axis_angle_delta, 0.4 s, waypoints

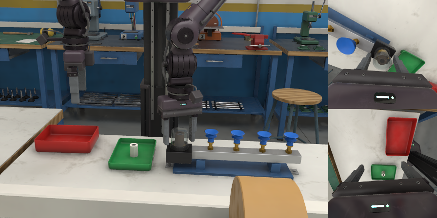R 405 -188 200, 0 0 -100, -99 -14 0, 110. L 436 93 87, 0 0 -100, 38 -92 0, 64. Base. Camera 1301 107 475, -94 -6 -33, -7 100 1

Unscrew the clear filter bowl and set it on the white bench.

right position: 0.0 0.1 0.0; rotation: -0.99 -0.16 0.01 0.1
left position: 0.0 0.1 -0.1; rotation: -0.22 -0.42 0.88 0.3; gripper: 3.3
base: 0.0 0.0 0.0
